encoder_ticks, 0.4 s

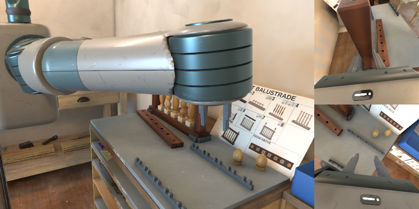R joints 109 69 -102 122 -88 78 28, 544 -352 218, 23 11 -97, 43 -90 0, 60. L joints 87 49 -97 60 -36 76 -90, 716 314 171, 1 -77 -64, -100 -1 0, 40. Torso joints 750. Base. Camera 33 -869 497, 48 82 -30, 87 -50 3
3284,2831,889,3434,1041,2933,2365,60,3043,2604,947,2726,1635,2913,1029,40,750,0,0,2048

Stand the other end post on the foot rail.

3284,2831,889,3434,1041,2933,2365,60,3039,2604,949,2725,1635,2911,1024,26,750,0,0,2048
